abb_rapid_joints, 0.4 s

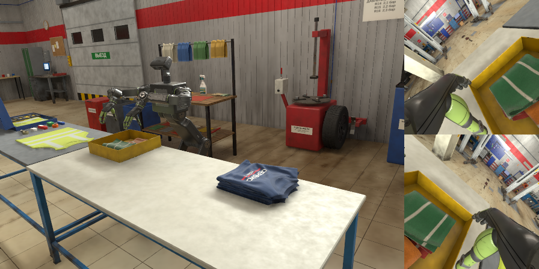R joints 89 46 -82 115 57 -79 64, 514 -142 211, 6 0 -100, 99 11 6, 96, tips 15 -12 123, 21 106 124, 4 106 125, -13 105 122, -28 103 103. L joints 91 48 -84 115 58 -77 64, 513 158 210, 5 0 -100, -99 9 -5, 96, tips 15 12 123, 21 -106 124, 4 -106 126, -12 -107 122, -27 -102 103. Torso joints 405. Base. Camera 1659 1900 729, -70 -66 -29, -67 74 -6
T_ROB_R: MoveAbsJ [89.3,45.8,-81.7,114.6,56.9,-78.6,63.8], vmax, fine, tool0;
T_ROB_R: g_MoveTo 96.0;
T_ROB_R: Set_thumb [15.4,-11.5,123.2];
T_ROB_R: Set_index [21.0,105.7,124.2];
T_ROB_R: Set_middle [3.9,105.8,125.3];
T_ROB_R: Set_ring [-12.6,105.3,121.8];
T_ROB_R: Set_little [-27.7,102.8,103.1];
T_ROB_L: MoveAbsJ [91.5,48.4,-84.3,114.9,58.4,-77.0,63.8], vmax, fine, tool0;
T_ROB_L: g_MoveTo 96.0;
T_ROB_L: Set_thumb [15.0,11.6,123.2];
T_ROB_L: Set_index [21.1,-105.7,124.1];
T_ROB_L: Set_middle [4.3,-105.7,125.6];
T_ROB_L: Set_ring [-12.2,-106.8,121.8];
T_ROB_L: Set_little [-27.3,-102.1,103.5];
Set_torso [404.8];
Set_base [0.0,0.0,0.0];

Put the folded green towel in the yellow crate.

T_ROB_R: MoveAbsJ [92.5,52.9,-80.3,123.3,59.5,-80.5,64.8], vmax, fine, tool0;
T_ROB_R: Set_thumb [15.3,-12.0,123.4];
T_ROB_R: Set_index [20.9,105.6,124.3];
T_ROB_R: Set_middle [4.0,105.8,125.9];
T_ROB_R: Set_ring [-12.5,106.8,121.7];
T_ROB_R: Set_little [-28.2,104.9,102.2];
T_ROB_L: MoveAbsJ [94.9,55.6,-83.0,123.4,61.1,-78.9,64.5], vmax, fine, tool0;
T_ROB_L: Set_thumb [15.1,12.0,123.4];
T_ROB_L: Set_index [21.0,-105.9,123.8];
T_ROB_L: Set_middle [4.4,-106.0,125.6];
T_ROB_L: Set_ring [-12.1,-107.1,121.7];
T_ROB_L: Set_little [-27.7,-104.5,101.8];
Set_torso [403.8];
Set_base [0.0,0.1,0.0];
